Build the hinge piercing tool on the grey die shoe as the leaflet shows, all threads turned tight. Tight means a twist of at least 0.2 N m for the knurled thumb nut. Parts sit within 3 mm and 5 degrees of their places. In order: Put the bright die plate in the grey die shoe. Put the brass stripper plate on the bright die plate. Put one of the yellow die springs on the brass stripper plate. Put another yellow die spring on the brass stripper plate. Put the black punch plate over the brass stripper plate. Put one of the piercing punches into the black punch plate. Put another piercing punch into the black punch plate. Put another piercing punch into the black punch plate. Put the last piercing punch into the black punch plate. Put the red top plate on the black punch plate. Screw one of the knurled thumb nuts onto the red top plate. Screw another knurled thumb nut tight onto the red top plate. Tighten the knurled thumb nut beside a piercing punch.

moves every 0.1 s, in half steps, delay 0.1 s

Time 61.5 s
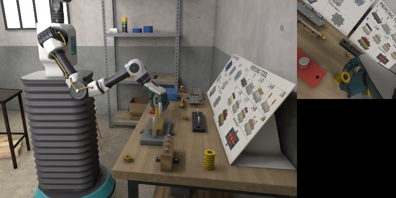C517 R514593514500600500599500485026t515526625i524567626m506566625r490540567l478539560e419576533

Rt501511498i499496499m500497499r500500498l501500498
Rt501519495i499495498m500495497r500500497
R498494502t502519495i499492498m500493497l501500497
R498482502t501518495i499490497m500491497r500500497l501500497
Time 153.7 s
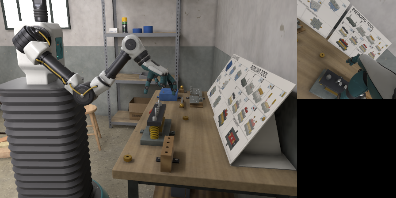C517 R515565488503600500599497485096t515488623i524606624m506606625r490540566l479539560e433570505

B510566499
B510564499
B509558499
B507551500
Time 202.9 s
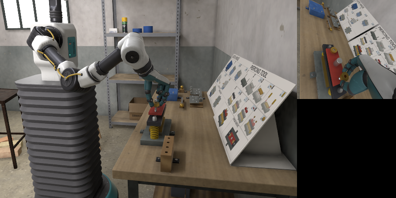C517 R510569457500600500580500560020t515530624i524565625m506564625r490542556l478542551e430551479

R498504502
R498506504
R498504504
R498504502
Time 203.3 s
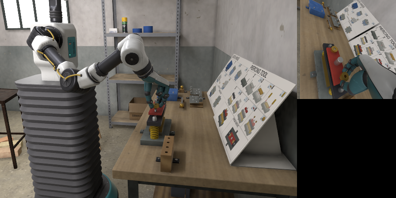C517 R510570457500600500580500560020t515530624i524565625m506564625r490542556l478542551e430552479

R498502502
R498502502
R498504504
R498504504
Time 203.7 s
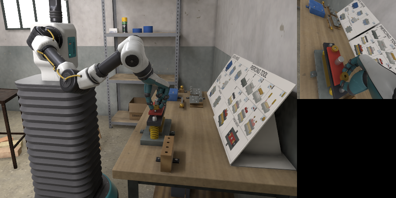C517 R510572457500600500580500560020t515530624i524565625m506564625r490542556l478542551e430552479

hold
hold
R498498502500510500500
R498498502500522500500
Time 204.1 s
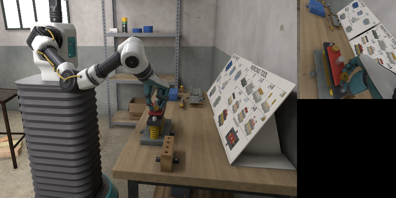C517 R510572457500600500580500560020t515530624i524565625m506564625r490542556l478542551e429553479

R496498502500540500500
R498498502500552500500
R498498502498564500500
R498498504498570500500
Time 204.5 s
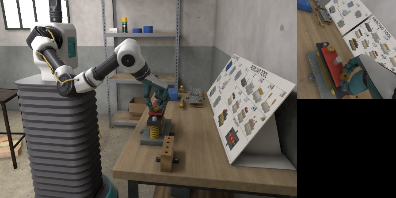C517 R510572457500600500592500539020t515530624i524565625m506564625r490542556l478542551e425558480

R498498504500572500500
R498498502500566500500
R500498502500542500500
hold
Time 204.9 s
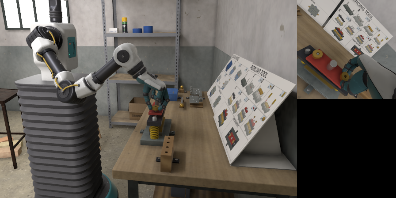C517 R510572458500600500600500492020t515530624i524565625m506564625r490542556l478542551e423565485

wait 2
Rt501505499i499497499m500498499
Rt500501500i500499500m500501500
Rt500498500i500502500m500502500
R500496498t500496500i500504500m500504500
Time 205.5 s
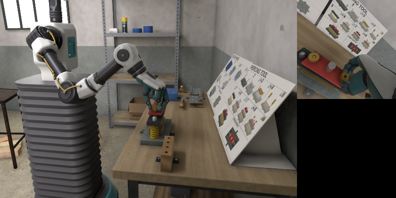C517 R510572458500600500599500485021t515529624i524565625m506564625r490542556l478542551e424566487

R506496478t500496500i500505500m500505500
R513494465
R523494490r500499502l500499501
R526496528t500499500m500501500r500499504l500499502
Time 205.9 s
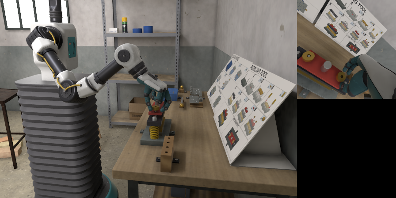C517 R511573454500600500599500485030t515524624i524570625m506569625r490542556l478542551e425564485

R513496555m500501501l501498505
R493496562t505502500
R473496552500500498500t511506500r500500502l501499503
R460496527t510509500r500500502l500500502
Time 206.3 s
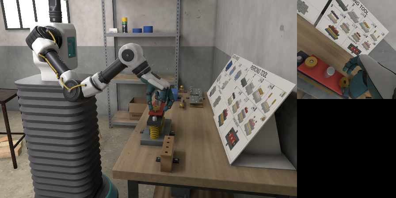C517 R513573460500600500599500485039t509516624i524570625m506570625r490541560l478540555e428565490

R453498490t502502500l500499502
R459498462t499500500r500500502l500499502
R481498444r500500502l500500502
R499498442m499491498r500500502l501500501
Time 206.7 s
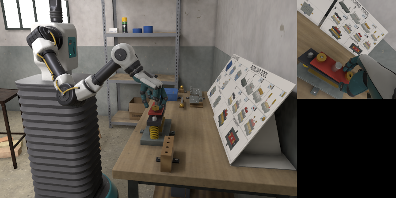C517 R507572461501600500599499485036t517524624i524570625m507579627r490541562l478539558e420569486

R522498456m499491497r500500502l501500501
R538496483i498493499m500498499
R545496518i499498500m500501500
R536494543i499500500r500499501
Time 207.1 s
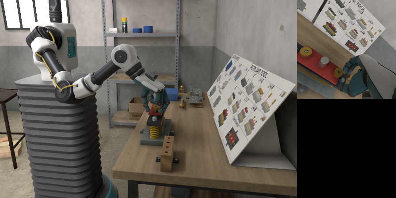C517 R510573452500600500599500485032t515523624i524571625m506569624r490541565l479539559e423564484

R515496558i500501500
R493496562
R472496550t510508500
R458496524t507508499
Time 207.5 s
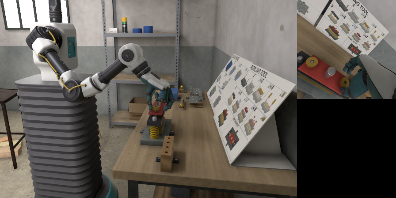C517 R513573460500600500599500485039t511517625i523571625m506571625r490540566l479539559e427566491

R453498488t501502500
R461498460t499499500
R481498444
R499498442m499491498
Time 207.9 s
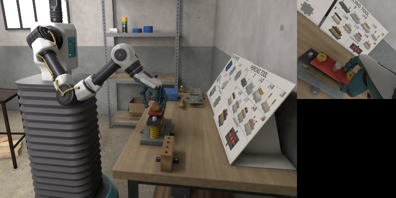C517 R507573462501600500599499485035t516524624i523571625m507576626r490540566l479539559e420569486

R520498456m499491498
R538496481i499493499m500498500
R545496518i500498500m500501500
R538494544
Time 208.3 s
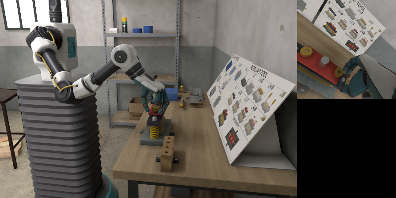C517 R510573452500600500599500485033t515523624i524571625m506569625r490540566l479539559e423564484

R515496558m500501500
R493496560
R472496548t510509500
R458496522t507509500
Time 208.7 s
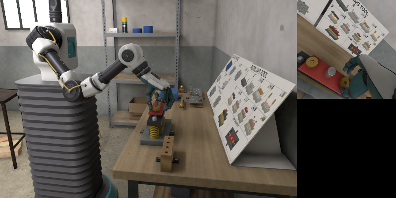C517 R514573459500600500599500485041t508515624i524570625m506571625r490540566l479539559e427566491

R453498488t501502500
R461498462
R481498444t498498500
R499500442m499491499
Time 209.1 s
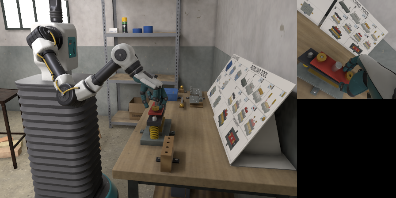C517 R507573462501600500599499485034t517524624i524570625m507576626r490540566l479539559e420569486

R520498456m499491498
R538496481i498493499m500498500
R545494518i499498500m500501500
R536494543i500501500
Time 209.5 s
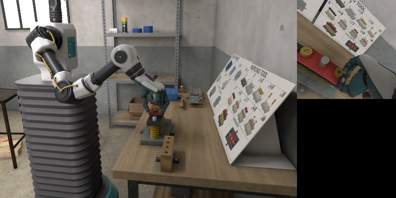C517 R510573452500600500599500485032t515523624i524571625m506569625r490540566l479539559e423564484

R515496558i500501500
R493496560
R472496548t511508500
R458496522t507509500
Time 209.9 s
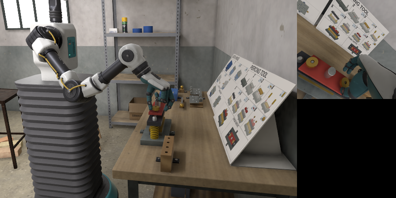C517 R513573460500600500599500485040t511517624i523571625m506571625r490540566l479539559e427566491

R453498488t501502500
R461498462
R481498444
R499500442t499499500m499491498
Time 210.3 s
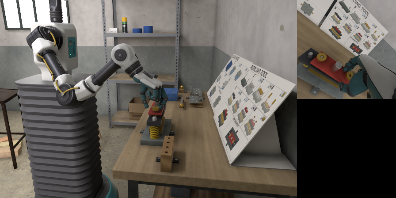C517 R507573461501600500599499485037t516524624i523571625m508579627r490540566l479539559e420569486

R520498456m499491498
R538496481i499493499m500498500
R545494518i500498500m500501501
R538496544
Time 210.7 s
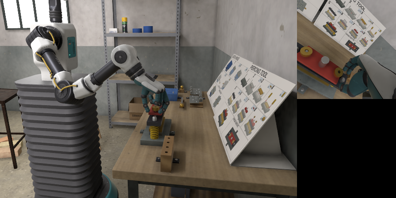C517 R510573452500600500599500485033t515523624i523571625m506569625r490540566l479539559e423564484

R515496558i500501500m500501500
R493496560
R472496550t511508500
R460496527t507509499
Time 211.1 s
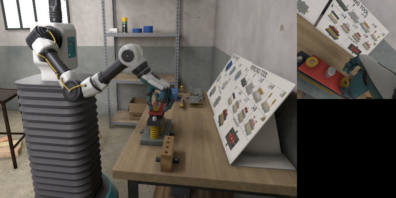C517 R513573460500600500599500485040t511517625i523571625m506571625r490540566l479539559e427566491

R467498507t501502500
R484498501
hold
Rt499499500
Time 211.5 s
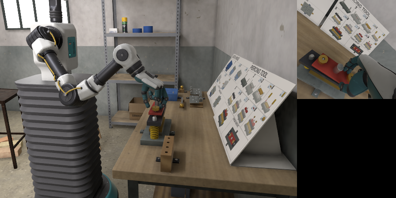C517 R508573464501600500599499485033t516523624i523571625m506571625r490540566l479539559e423569490

hold
R491496491
R476496472
R476496454
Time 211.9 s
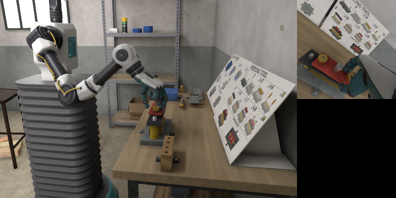C517 R508573463500600500599500485035t515523624i523571625m507573626r490540566l479539559e422569489

R489498441m499493499
R511498447m499489498
R531498467i498492499
R542496502m499500500
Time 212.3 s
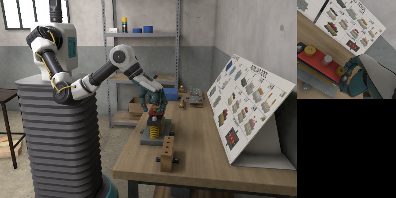C517 R508573452500600500599500485034t515522624i524572625m506570625r490540566l479539559e420566482

R543496534i500499500m500502500
R526494552
R503494560
R481496555t508506500
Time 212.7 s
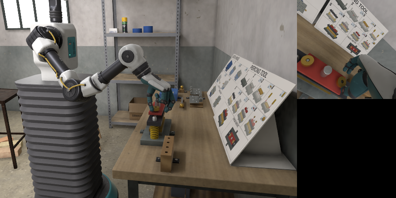C517 R514573456500600500599500485039t508517624i523570625m506571625r490540566l479539559e428564489

R465496537t509510500
R455498504t503504500
R456498474t500501500
R470496453t499499500
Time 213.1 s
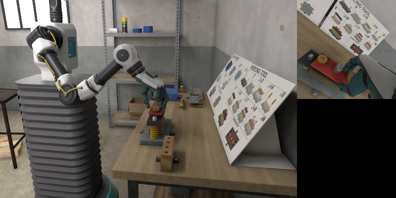C517 R508573463501600500599499485033t516524624i523571625m507573626r490540566l479539559e423569490

R489498441m499494499
R511500447t499499500m499490498
R531498467i498492499
R542494502m500499500
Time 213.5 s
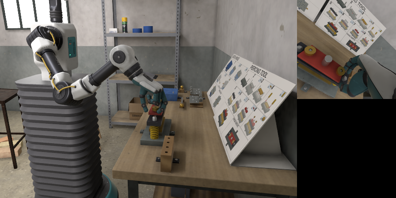C517 R508574452500600500599500485033t515523624i524572625m506570625r490540566l479539559e420566482

R543494534i500499500m500501500
R527496553i500501500
R503496558
R481496555t509506500
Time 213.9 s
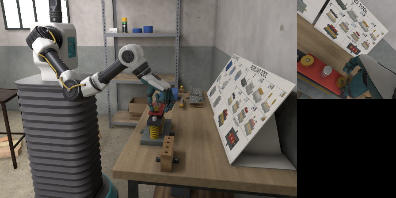C517 R514573457500600499599500485040t506516624i523570625m506571625r490540566l479539559e428564489

R464496539t510510500
R455498506t504504499
R454498474t500501500
R470496451t499499500
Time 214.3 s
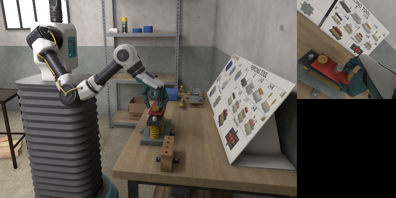C517 R508573463501600500599499485033t517524624i523571625m507573625r490540566l479539559e423569490

R489498439t498499500
R511498447t499499500m499490498
R531496467i498492499
R544494502m500499500
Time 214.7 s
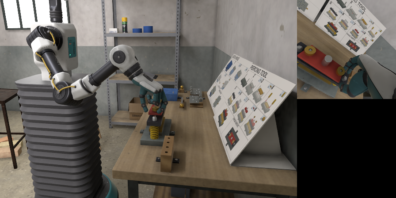C517 R508573452500600500599500485034t515523624i524572625m506570625r490540566l479539559e420566482

R543496534i500499500
R526496552m500501500
R503496558i500501500m500501500
R481496555t509506500
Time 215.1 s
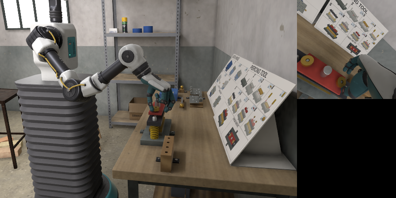C517 R514573457500600499599500485040t506516624i523570625m506570625r490540566l479539559e428564489

R465496537t510510500
R455498506t503505500m500500501
R456498474t500501500
R470496453t498499500
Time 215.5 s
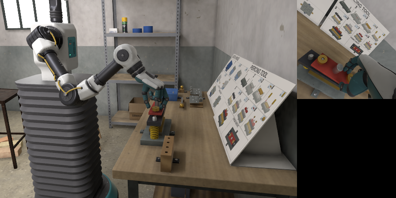C517 R508573463501600500599499485033t517524624i523571625m507573626r490540566l479539559e423569490

R489498439
R511500447i500498500m498490497
R531498467i499493499
R542494502i500496500m500499500
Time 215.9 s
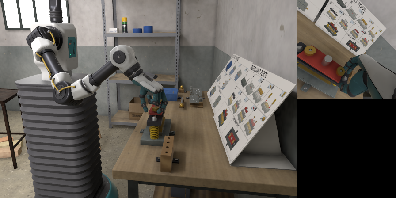C517 R508574452500600500599500485033t515523624i524572625m506570625r490540566l479539559e420566482

R541494534i500499500m501501501
R526494552
R505496559i500501500m500501500
R483496555t509505500
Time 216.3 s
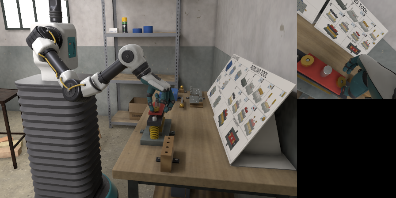C517 R514573457500600499599500485039t506516624i524570625m507571625r490540566l479539559e428564488

R464496539t511509500
R453498506t504505500
R454498474t500501500
R470496451t498499500
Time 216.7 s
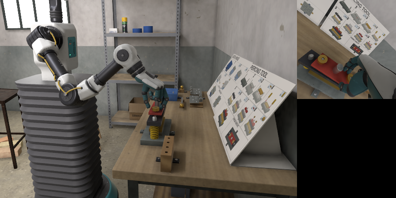C517 R508573463501600500599499485034t517524624i524571625m507573626r490540566l479539559e423569490

R489498439m499494499
R511498447m499489498
R531496467i498492499m500495499
R544494502m500499500
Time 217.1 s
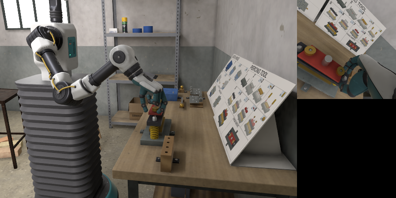C517 R507573452500600500599500485034t515523624i524572625m506570625r490540566l479539559e420566482

R543496534i500499500m500501500
R526496552m500502500
R503496558
R481496555t509505500
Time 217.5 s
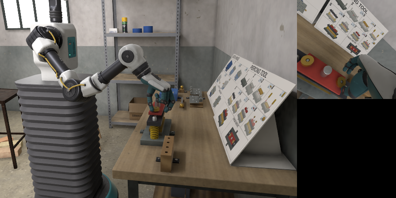C517 R514573457500600499599500485040t506516624i524570625m506571625r490540566l479539559e428564489

R464496539t510509500
R462498517t504505500
R476498504t500501500
hold
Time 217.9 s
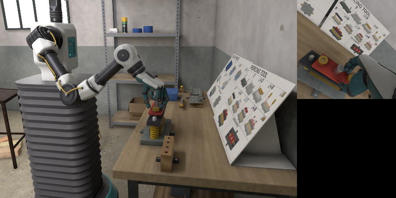C517 R509573464501600499599499485033t517523624i524570625m506571625r490540566l479539559e423569491

Rt498499500
Rm500499500
R496496500
R483496482
